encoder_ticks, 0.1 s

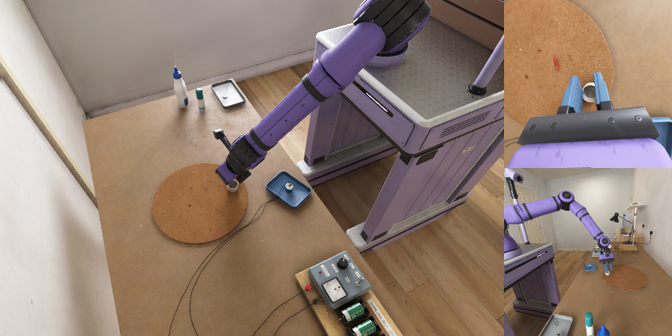R joints -47 70 -36 92 11 27 89, 870 96 54, 20 -44 -88, -92 -39 -1, 22. Camera 1041 681 810, -25 -59 -77, -91 42 -2
1518,2846,1641,3090,2171,2356,3064,22

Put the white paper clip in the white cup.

1529,2811,1651,3105,2170,2360,3045,60
